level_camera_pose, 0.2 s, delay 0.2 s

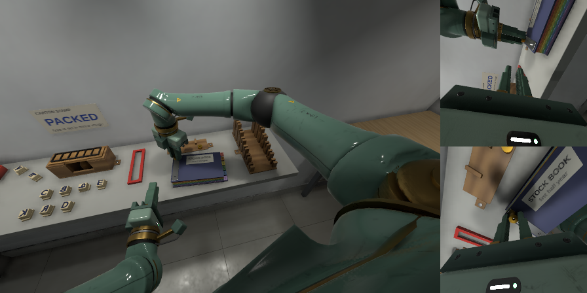R -162 455 397, 0 100 0, 85 0 -53, 19. L -193 430 246, -15 10 98, 2 100 -10, 12. Base. Head -33 46. Camera 513, 0 72 70, 100 0 0
R459614349500600500585500447019 L452608312485510598502600490012 B500500500 E500500

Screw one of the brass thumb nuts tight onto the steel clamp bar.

R459614349500600500505500400000 L452608311485510598502599490012
